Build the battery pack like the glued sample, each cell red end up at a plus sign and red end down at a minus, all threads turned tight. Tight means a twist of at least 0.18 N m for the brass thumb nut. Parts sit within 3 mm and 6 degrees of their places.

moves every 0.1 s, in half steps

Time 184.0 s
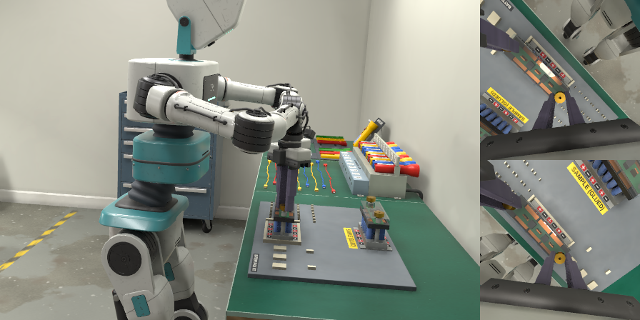C511 R538614654500600500551500414025e512551583 L540613695500600500429500571026e539547770

R500500498500604500500 L500500498500604500500
R498500498500604500500e498504500 L500500498500604500500e502488504
R498500498500604500500 L498500498500604500500
R498500498500602500500 L498500498500604500500
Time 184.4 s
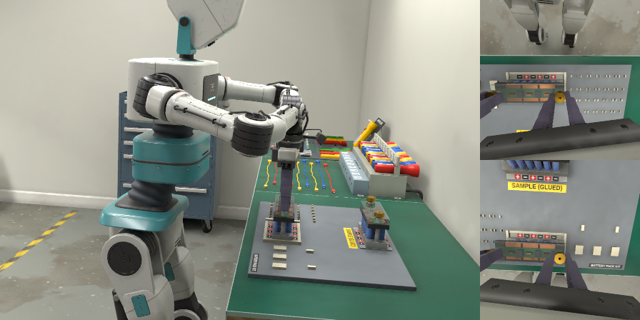C511 R538614653500600500474500403025e511553583 L540613695500600500501500600026e540545770

R498500498500602500500 L498500498500604500500
R498500500500604500500 L498500498500604500500
R498500500500604500500e500506502 L498500500500604500500
R498500500500604500500 L498500500500604500500
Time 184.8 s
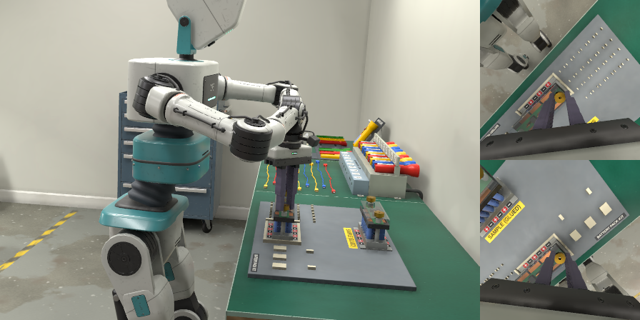C511 R538614653500600500413500451025e511555583 L540613695501600500573500569026e540545770

R498500500500580500500 L498500500500580500500e500492502
R500500500500538500500 L498500500500536500500
L498500500500508500500
hold
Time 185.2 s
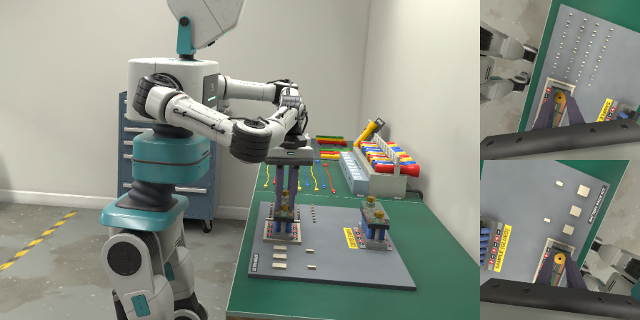C511 R538614653500600500401500485025e510556583 L540613695500600500592500538026e540544771

hold
R500500500500500500511 L498500500500500500511
hold
hold
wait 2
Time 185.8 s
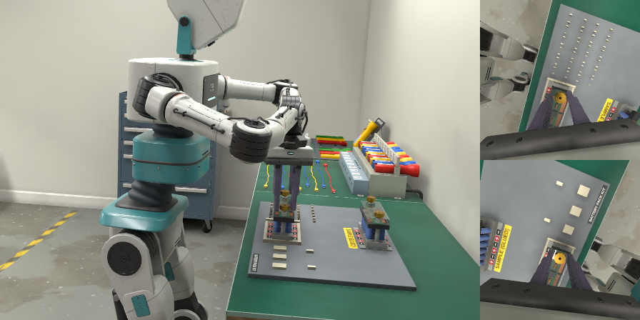C511 R537614653500600500401500485036e511556583 L540613695500600500592500538037e540544771

hold
R500500500500476500500 L502500500500476500500
R500500500500434500500 L502500500500434500500
R500500500500404500500 L500500500500406500500
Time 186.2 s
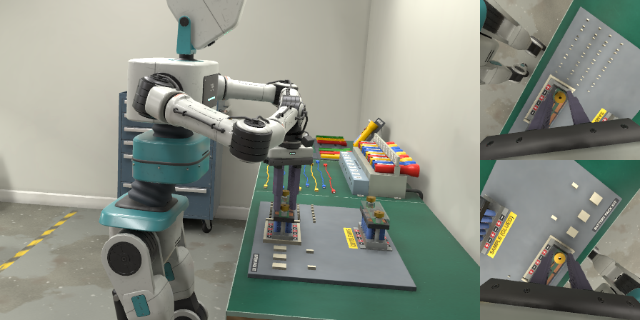C511 R538614653500600500411500454036e511556583 L540613695500600500575500566037e540544771

R500500500500396500500 L500500500500398500500e500502500
R500500502500396500500 L500500500500396500500
R500500502500398500500 L500500498500396500500
R500500500500398500500e504484502 L500502500500396500500
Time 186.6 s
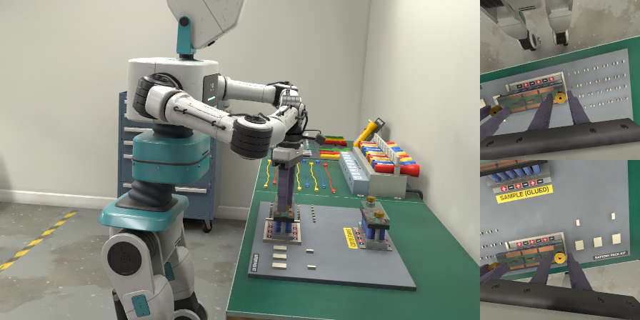C511 R537614653500600500471500404036e511554583 L540613695500600500505500600037e540546770

R502500500498396500500 L502500500500396500500
R500500500500396500500 L502500500500396500500e500502500
R498500502500396500500 L500500500500396500500
R500500500500396500500 L500500500500398500500
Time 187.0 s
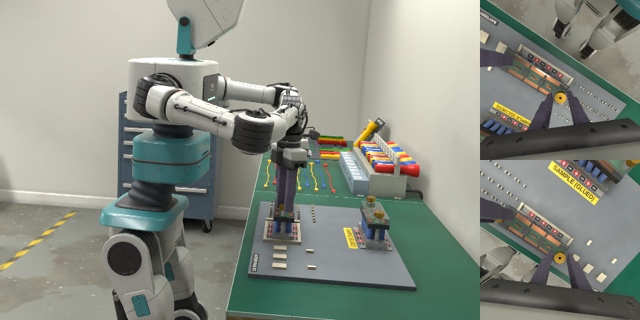C511 R537614653500600500549500413036e511551583 L540613695500600500432500573037e539547770

R500500500500396500500 L500500500500398500500
R500500500500398500500 L502500500500396500500
R500500500500398500500e502486500 L500500500500396500500e500502500
R500500500500396500500 L500500500500396500500
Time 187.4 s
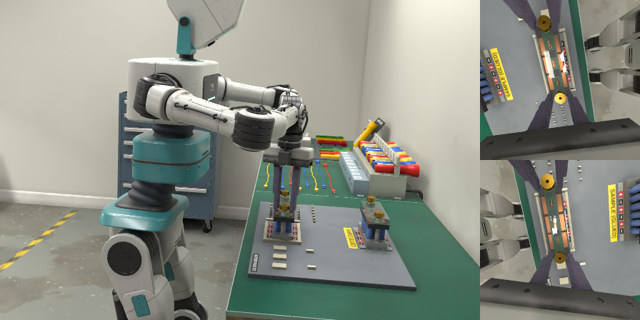C511 R538614653500600500593500464036e512549583 L540613695500600500401500512037e539548770

R498500500500396500500 L500500500500396500500
R498500500500396500500 L500500500500398500500
R500500500500396500500 L500500502500398500500
R500500500500396500500 L500500500498396500500e498504504
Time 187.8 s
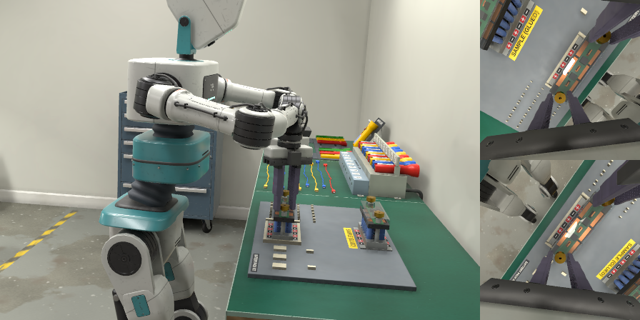C511 R537614653500600500586500551036e512548583 L540613695500600500429500430037e539551770

R500500500500396498500 L500500500498396500500
R500500500500398498500e500486496 L500500502500396500500
R500500498500398500500 L500500502500396500500
R500500498500396500500 L500500500500398500500
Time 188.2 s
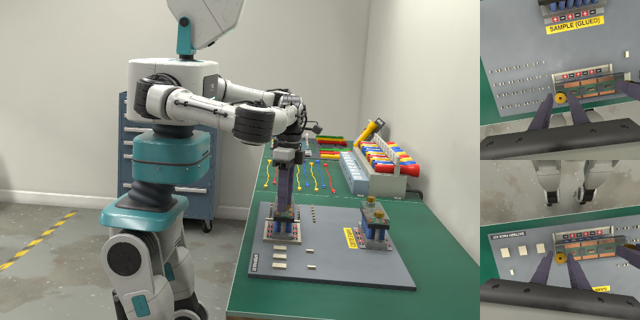C511 R537614653500600500524500597036e512546582 L541613695501600500501500400037e539552770

R500498500500396500500 L498500500500398502500
R500498500500396500500 L498500500500396500500e500502500
R500500500500396500500 L500500500500396500500
R500502498500396500500 L500500500498398500500
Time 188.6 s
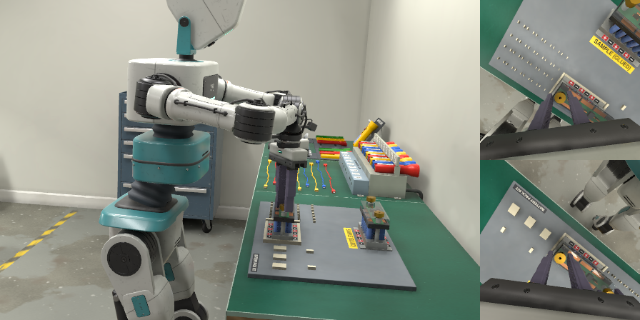C511 R537614653500600500447500584036e512545582 L540613695500600500572500430037e538554770

R500500500500398500500e500490498 L500500500498398500500
R500500500500422500500 L500500500500420500500
R500500500500462500500 L500500498500462500500
hold
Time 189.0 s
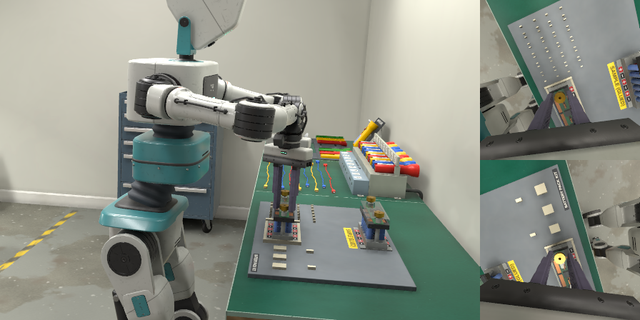C511 R537614653500600500414500552036e512544582 L540613695500600500595500470037e538556770

hold
R502500500500500500482 L498500500500500500482
hold
R500500500
hold
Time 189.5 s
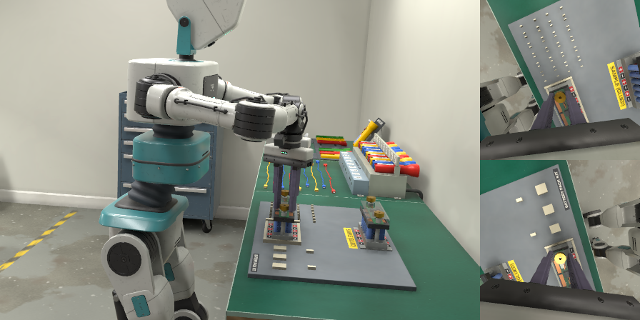C511 R537614653500600500414500551031e512544582 L540613695500600500595499470027e538556770

hold
hold
R500500500500524500500 L500500502500524500500
R500500500500568500491 L500500502500566500490
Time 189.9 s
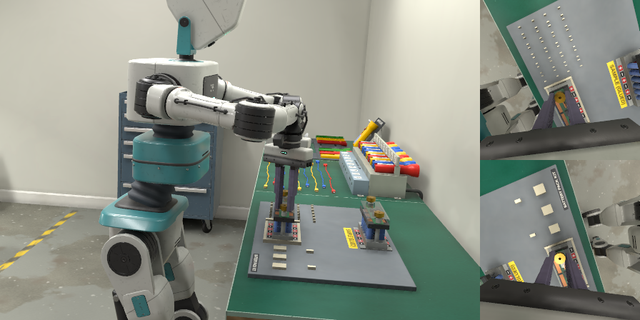C511 R537614653500600500416500554026e512544582 L540613695500600500595499468026e538556770

R500500500500596500500 L500500500502594500500
R500500500500602500500 L500500500502602500500
R500500500500602500500e502500502 L500500500500604500500e502484500
R500500500500604500500 L500500500500604500500
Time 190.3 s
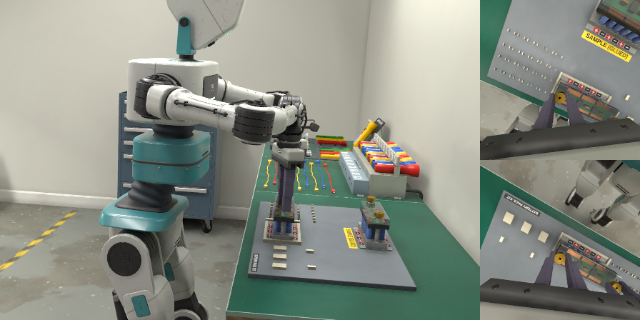C511 R537614653500600500471500596025e512545582 L540613695500600500551500414026e538553770

R500500500500604500500 L500500500500604500500
R500500500500604500500 L502500500500604500500
R500500500500604500500 L502500500500604500500
R500500500500604500500 L502500500500604500500e502486500
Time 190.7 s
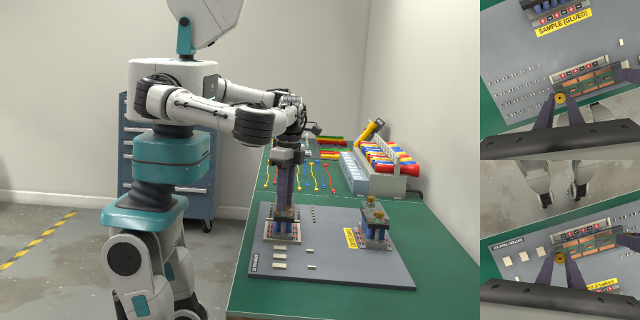C511 R537614654500600500557500582025e512547583 L540613695500600500464500407026e539552770

R500500498500604500500 L502500500500604500500
R500500498500604500500e500504502 L502500500500602498500
R500500498500604500500 L500500500500602498500
R500500498500604500500 L500500500500604498500
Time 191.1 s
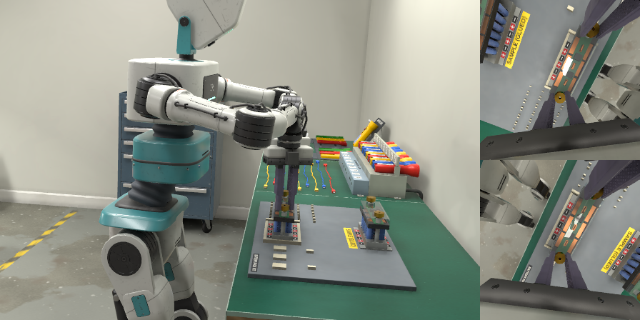C511 R537614654500600500599500517025e512549583 L540613695500600499408500460026e539550770

R500500498500602500500e498504496 L502500500500604500500
R500500498500602500500 L502500500502604498500
R500500498500604500500 L500500500500604498500
R500500498500604500500 L500500500500604498500e502486498
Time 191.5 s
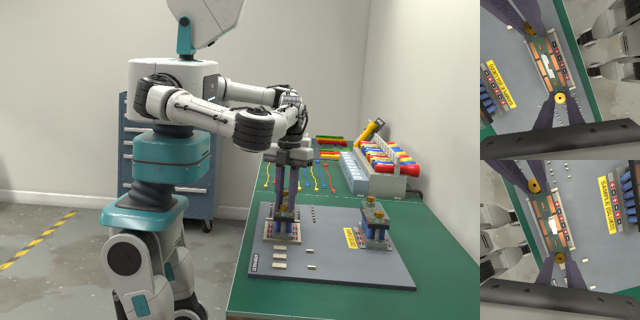C511 R538614654500600500581500441025e512550583 L540613695500600500408500538026e539548770

R498500498500604500500e498504498 L500500500500604498500
R498500498500604500500 L500500498500604498500
R498500498500604500500 L500500500500604498500
R498500498500604500500 L500500498500604500500
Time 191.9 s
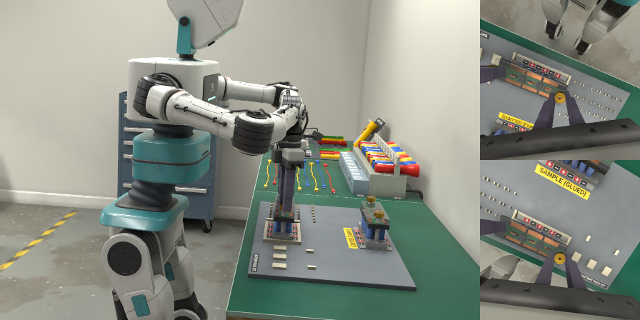C511 R538614653500600500524500403025e511552583 L540613695500600500454500589026e539546770

R498500498500604500500 L500500498500602500500
R498500498500604500500e498506498 L500500500500602500500
R498500500500602500500 L500500500500604500500
R498500500500602500500 L500500500500604500500
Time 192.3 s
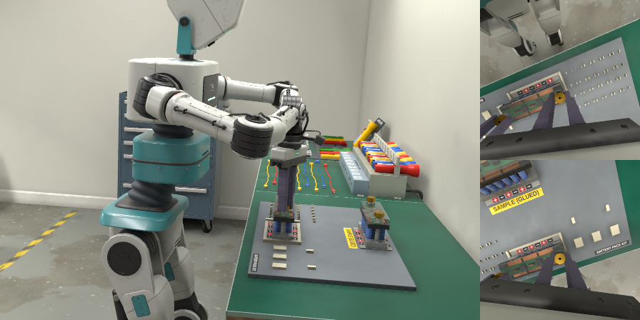C511 R538614653500600500439500421025e511554583 L540614695500600500540500592026e540545770

R498500500500604498500 L500500500500604500500e500492502
R498500500500604498500 L500500500500604500500
R498500500500580500500 L500500500500580500500
R500500500500538500500 L500500500500538500500
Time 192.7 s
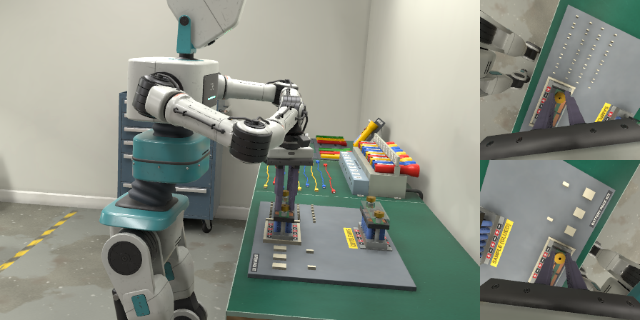C511 R538614653500600500402500481025e511556584 L540614695500600500591500542026e540544770

hold
hold
R500500500500500500511 L500500498500500500511
hold
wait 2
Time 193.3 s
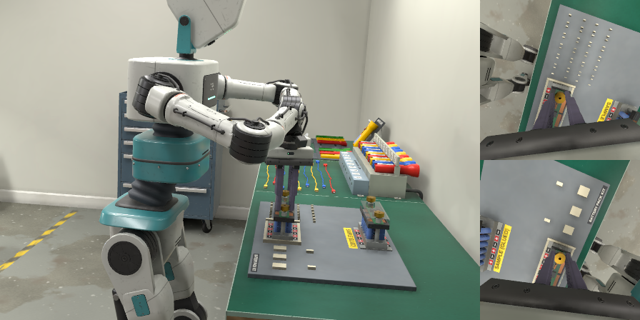C511 R538614653500600500401500485025e510557584 L540614695500600500593500538026e540544770

hold
hold
hold
hold
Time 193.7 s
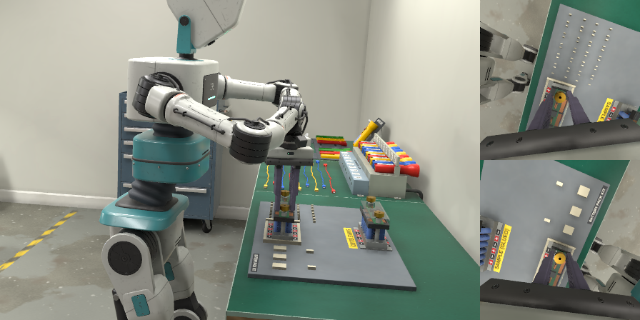C511 R538614653500600500401500485030e510557584 L540614695500600500593500538037e540544770

R500500500500492500500 L498500502500492500500
R500500500500456500500 L500500500500456500500
R500500500500420500500e502486496 L500500500500418500500e502500504
R500500500500404500500 L500500500500404500500
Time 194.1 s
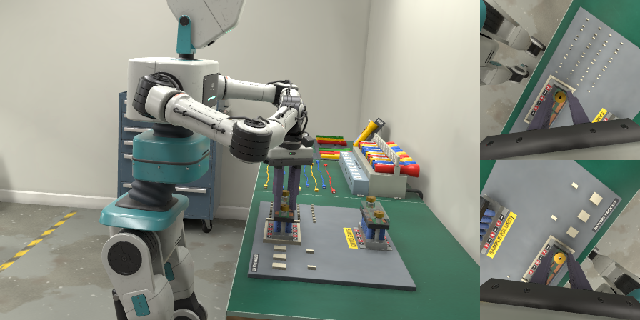C511 R537614653500600500407500462036e511555584 L540614695500600500581500559037e540544770

R500500500500400500500 L500500500500400500500
R500500502500400500500 L500500498500400500500
R500500502500400500500 L500502500500400500500
R500500500500400500500e502486500 L502500500500400500500e500500500
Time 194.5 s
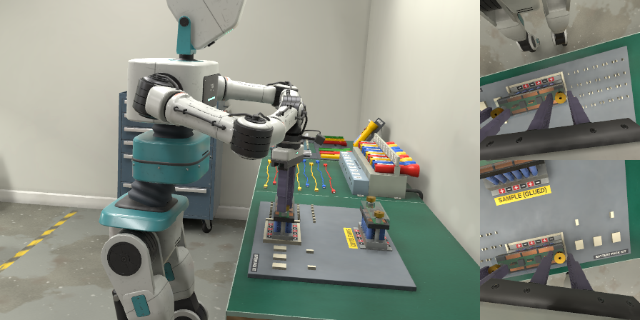C511 R538614653500600500468500405036e511554583 L540614695500600500508500600037e539546770

R500500500500400500500 L502500500500400500500
R500500500500400500500 L500500500500400500500
R500500500498400500500 L500500500500400500500
R500500502498400500500 L500500500500400500500
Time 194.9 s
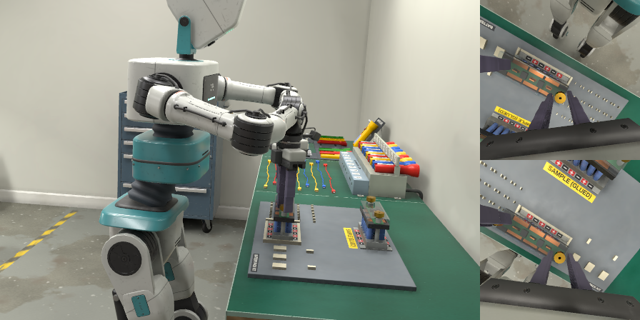C511 R538614653500600500543500410036e511551583 L540614695500600500436500577037e539547770

R500500502500400500500 L500500500500400500500
R500500500500400500500e502486498 L502500500500400500500e500500498
R500500498500400500500 L500500500500400500500
R500498500500400500500 L500500500500398500500
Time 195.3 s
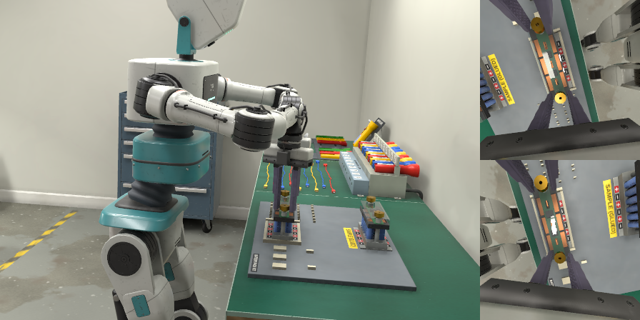C511 R538614653500600500594500466036e512549583 L540614695500600500401500511037e539548770

R498500500500400500500 L500500500500398500500
R498500500500400500500 L500500500500400500500
R500500500500400500500 L500500502500400500500
R500500500500400500500e502488500 L500500500500400500500e500502500
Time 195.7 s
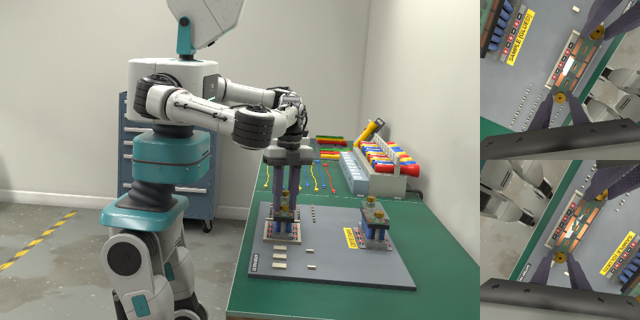C511 R537614653500600500591500541036e512548583 L540614695501600500422501438037e539551770

R500500500500400500500 L500500500500400502500
R500500498500400500500 L500500500500400502500
R500500498500400500500 L500500500500400500500
R500500500500400498500 L500500500500400500500
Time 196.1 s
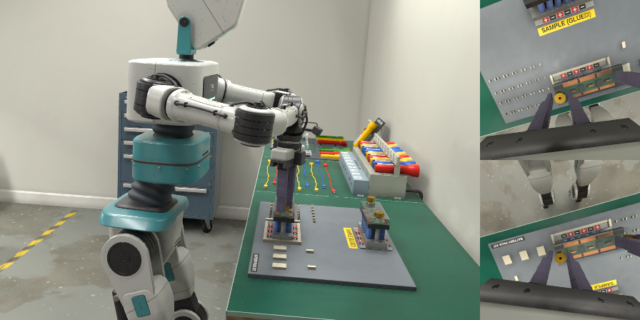C511 R537614653500600500546500589036e512547582 L540614695500600500478500403037e539552770

R500500500500400498500 L498500500498400500500
R500500500500400500500e502488500 L498500502500400500500e498504502
R500500500500400500500 L500500502500400500500
R500500500500400500500 L500500500500400500500
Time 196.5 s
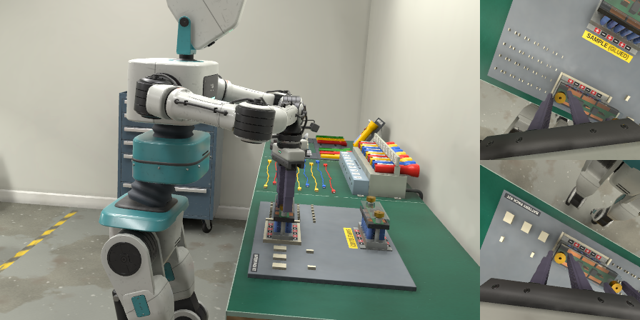C511 R537614653500600500462500592036e512545582 L540614695500600500560500420037e538554770

R500500498500406500500 L500500500500406500500
R500500500500442500500 L500500498500442500500
R500500500
L500500500
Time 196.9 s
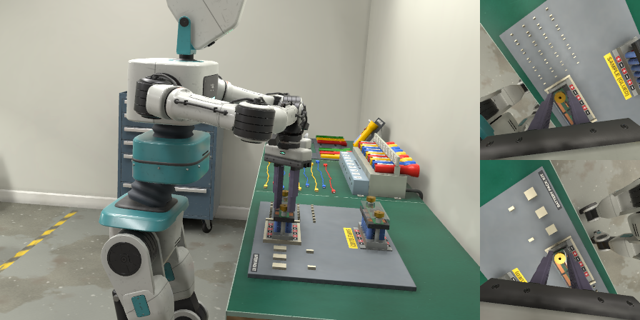C511 R537614653500600500425500566036e512545582 L540614695500600500589500454037e538556770

R500500500500500500482 L500500500500500500482
hold
hold
hold
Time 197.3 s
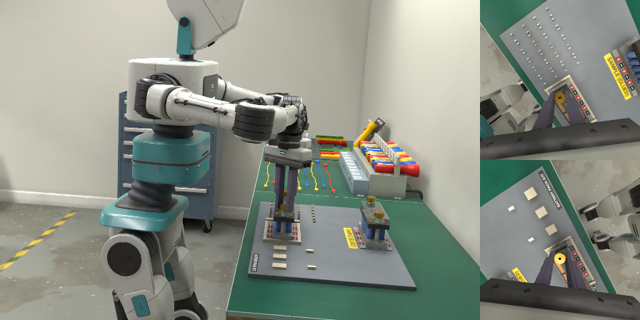C511 R537614653500600500425500566026e512545582 L540614695500600500589500454026e538556770

hold
hold
R500500500500508500491 L500500500500508500492
R500500500500544500500 L500500500500544500500
R500500500500582500500e500500500 L500500500500582500500
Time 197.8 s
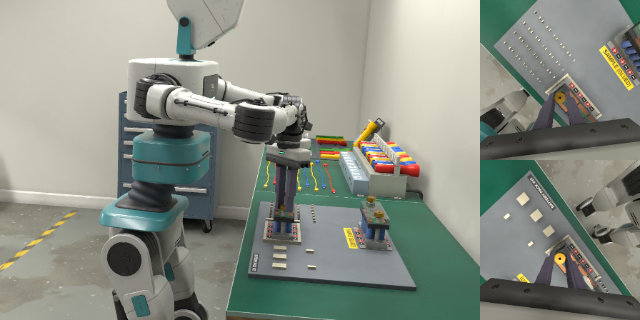C511 R537614653500600500436500577026e512545582 L540614695500600500581500442026e538555770

R500500500500598500500 L500500500500598500500
R500500500500602500500 L500500500500602500500e502484504
R500500500500602500500 L502500500500602500500
R500500500500602500500 L502500500500602500500
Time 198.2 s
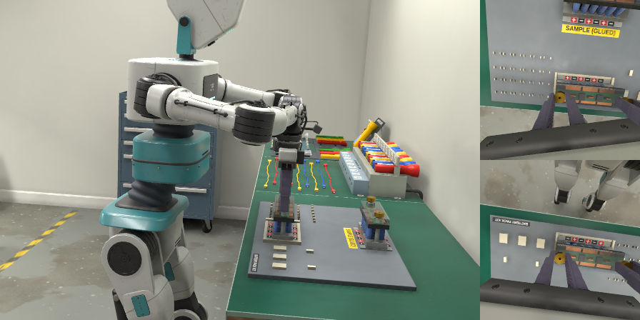C511 R537614653500600500517500599026e512546582 L540614695500600500508500400026e539553770

R500500500500602500500 L502500500500602500500
R500500500500602500500e500498498 L502500500500602500500
R500500500500602500500 L502500500500602498500
R500500498500602500500 L502500500500602498500e502484502
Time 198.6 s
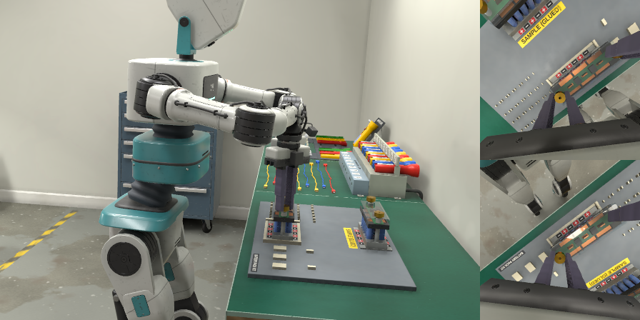C511 R537614654500600500582500558026e512547583 L540614695500600500435500424026e539551770

R500500498500602500500 L502500500500602500500
R500500498500602500500 L502500500500602500500
R500500500500602500500 L502500498500602498500
R500500500500602500500 L502500498500602498500
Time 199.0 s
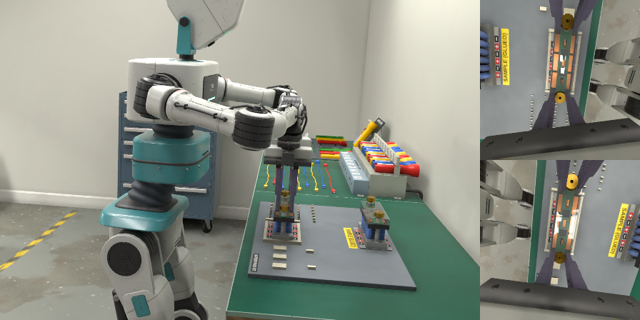C511 R538614654501600500599499483025e512549583 L540614695500600500400500492026e539549770

R500500498500602500500 L500500498500602500500
R500500498500602500500e500504502 L500500498500602498500
R500500498500602500500 L500500498500602498500
R500500498502602500500 L500500498500602500500e502486500
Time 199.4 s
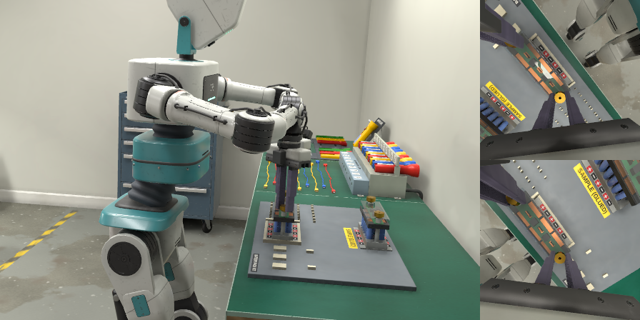C511 R538614653501600500558499419025e512550583 L540614695500600500423500564026e539548770

R500500498502604500500 L500500498500604500500
R500500498502604500500 L500500498500604500500
R500500498502604500500e498506500 L500500498500604500500
R500500498502604500500 L500500500500604500500
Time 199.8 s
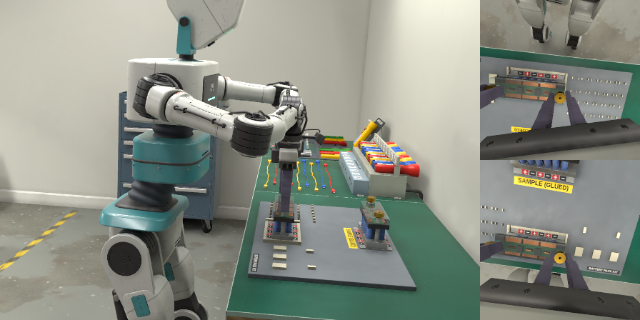C511 R538614653501600500494500400028e511553583 L540614695500600500481500598028e540546770

R500500498500604500500 L500500498500604500500
R500500498500596502500 L500500498500598500500
R502500498500560500500 L500500498500560500500
R500500498500522500492 L500500498500522500500
